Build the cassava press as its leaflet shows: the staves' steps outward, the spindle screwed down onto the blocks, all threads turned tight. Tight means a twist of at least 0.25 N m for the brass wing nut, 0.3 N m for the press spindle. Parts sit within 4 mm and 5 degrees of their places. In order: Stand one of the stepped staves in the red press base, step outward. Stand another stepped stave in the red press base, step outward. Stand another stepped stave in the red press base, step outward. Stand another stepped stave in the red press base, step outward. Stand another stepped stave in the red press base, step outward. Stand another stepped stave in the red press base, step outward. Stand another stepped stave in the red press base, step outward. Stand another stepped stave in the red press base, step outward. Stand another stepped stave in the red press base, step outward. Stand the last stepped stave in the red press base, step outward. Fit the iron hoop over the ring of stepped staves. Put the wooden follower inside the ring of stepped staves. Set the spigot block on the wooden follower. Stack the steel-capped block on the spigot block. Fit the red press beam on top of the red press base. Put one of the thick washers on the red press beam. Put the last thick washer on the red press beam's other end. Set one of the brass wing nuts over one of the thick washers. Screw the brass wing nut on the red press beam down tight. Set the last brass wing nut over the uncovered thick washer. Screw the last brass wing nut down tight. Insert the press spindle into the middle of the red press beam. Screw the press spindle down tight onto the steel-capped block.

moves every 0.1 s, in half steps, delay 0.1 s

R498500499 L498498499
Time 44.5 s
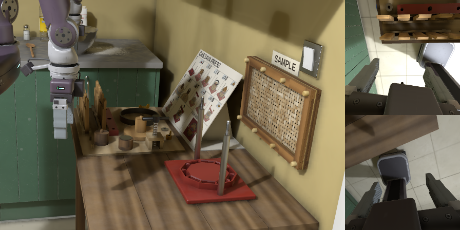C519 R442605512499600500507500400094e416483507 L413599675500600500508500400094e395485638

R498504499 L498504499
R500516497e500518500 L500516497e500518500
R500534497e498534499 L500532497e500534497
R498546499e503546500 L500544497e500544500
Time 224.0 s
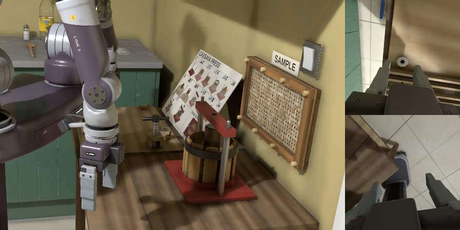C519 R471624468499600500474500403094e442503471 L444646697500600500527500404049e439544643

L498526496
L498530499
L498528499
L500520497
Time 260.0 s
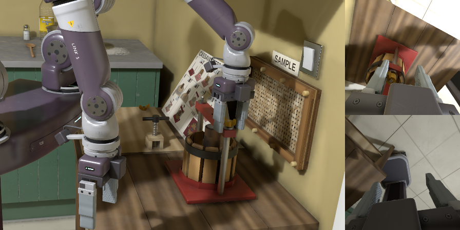C519 R473624452499600500474500403094e443503456 L543602523499600500414499449056e486507539

L448496506498490499500
L450498530500490500500
L459498544500490503500
L477500553500490503500
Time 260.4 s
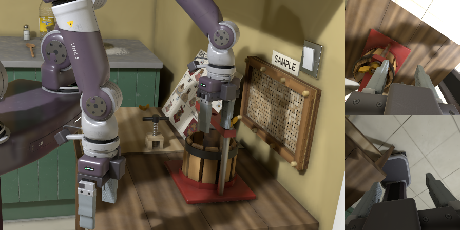C519 R473624452499600500474500403094e443503456 L533602524500600500418500443056e479503539

L500500553500488500500
L524500538500488500500
L540498520500490500500
L551498496501490498500
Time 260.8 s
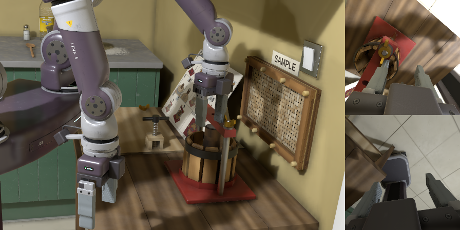C519 R472624452499600500474500403094e443503456 L533602534499600499423499436055e479502544

L555498477501488498500
L546498460501488498500
L532498451500490500500
L510500480
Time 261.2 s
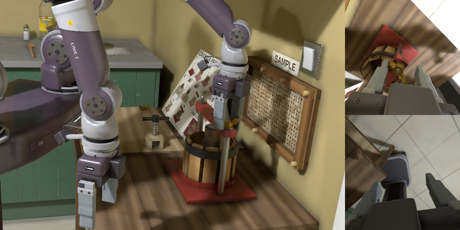C519 R473624452499600500474500403094e443503456 L544602529499600500429500429056e486507541

L493498515
L486498535
L488498536
L491498521
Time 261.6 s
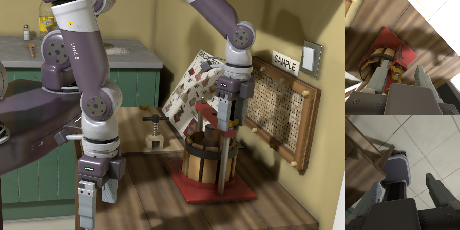C519 R473624452499600500474500403094e443503456 L545602530499600500431499428056e487508542

hold
hold
hold
L499498502501500498460
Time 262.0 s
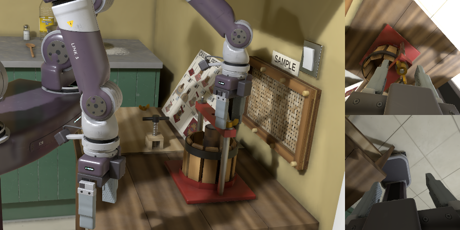C519 R473624452499600500474500403094e443503456 L544602533499600500430499428056e486507543

L499498502501500498460
L497498500500500500462
hold
L497498500500508500500
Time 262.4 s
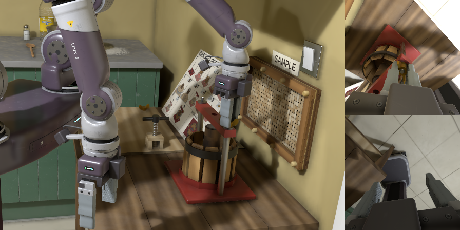C519 R473624452499600500474500403094e443503456 L544602533500600500431500428019e486507543

L497498500500546500500
L497498500500588500500
L497498500500604500500
L497498500500602500500
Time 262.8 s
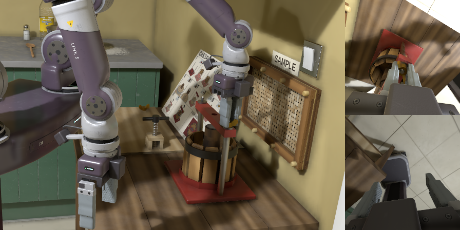C519 R473624452499600500474500403094e443503456 L544602533500600500410500457019e486507543

L497498500500580500500
L497498500500556500500
L497498500500546500500
L497498500500544500500
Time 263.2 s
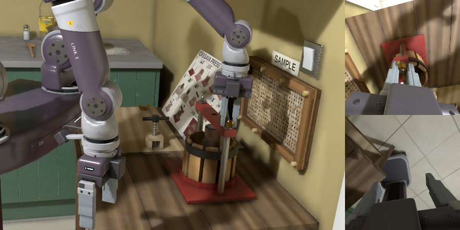C519 R473624452499600500474500403094e443503456 L544602533500600500401500517019e486507543

L499498502500544500500
L499498502500546500500
L497498500500546500500
L497498500500544500500
